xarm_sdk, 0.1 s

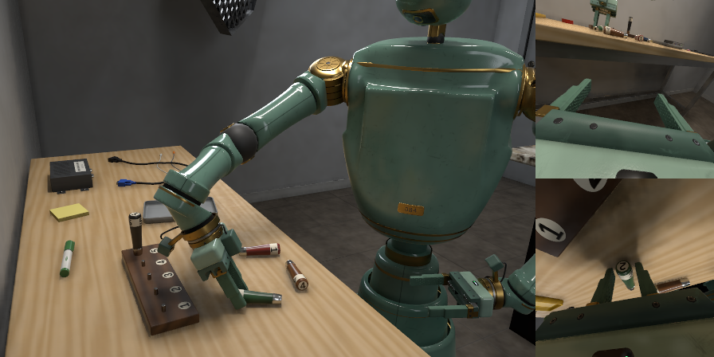R 572 -247 878, -14 44 -88, -93 -36 -3, 36. L 298 58 796, 38 -92 -7, -92 -38 -3, 110. Camera 1162 51 1314, -88 -37 -31, -39 92 2
right.set_servo_cartesian([571.7, -246.9, 877.6, -177.8, 27.7, -67.7])
right.set_gripper_position(279)
left.set_servo_cartesian([298.1, 57.8, 795.7, -156.4, -85.5, -91.3])
left.set_gripper_position(850)

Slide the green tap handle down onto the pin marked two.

right.set_servo_cartesian([571.6, -246.0, 875.6, -177.7, 27.6, -67.6])
left.set_servo_cartesian([297.8, 57.9, 795.7, -156.1, -85.5, -91.5])
